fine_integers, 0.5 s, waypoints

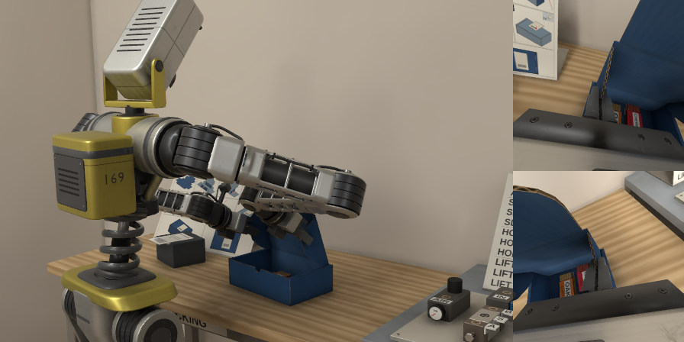R 446 -119 155, 76 -5 -65, -9 -100 -3, 2. L 446 87 136, 88 5 -47, 8 -100 3, 2. Base. Camera -741 -1299 617, 65 74 -17, 75 -66 -2
44596,-11883,15508,28345,-1546,13182,206,44580,8694,13650,-26793,-1234,-16072,201,0,0,0

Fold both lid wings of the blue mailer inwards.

41996,-11955,12269,25748,-1188,18054,22,42717,8869,10255,-23692,-967,-20667,23,3,8,0
